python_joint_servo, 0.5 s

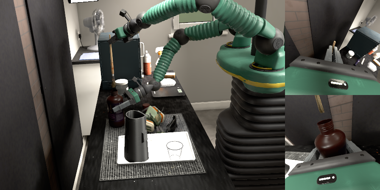R joints 27 97 38 72 140 39 -24, 744 -116 123, 89 32 -31, 34 -94 0, 88. L joints 16 53 55 81 141 -6 -5, 719 -113 478, 63 -63 -45, -70 -71 0, 7. Torso joints 813. Base. Camera 558 1362 777, 1 -93 -37, -100 0 -5
right.servo_j([0.463, 1.700, 0.664, 1.265, 2.435, 0.680, -0.427])
right.gripper.move(0.088)
left.servo_j([0.285, 0.922, 0.965, 1.418, 2.456, -0.098, -0.096])
left.gripper.move(0.007)
torso.move(0.813)
base.move(0.000, 0.000, 0.000)

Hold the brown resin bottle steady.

right.servo_j([0.462, 1.702, 0.665, 1.265, 2.436, 0.683, -0.428])
right.gripper.move(0.085)
left.servo_j([0.266, 0.953, 0.910, 1.444, 2.436, -0.026, -0.085])
left.gripper.move(0.004)
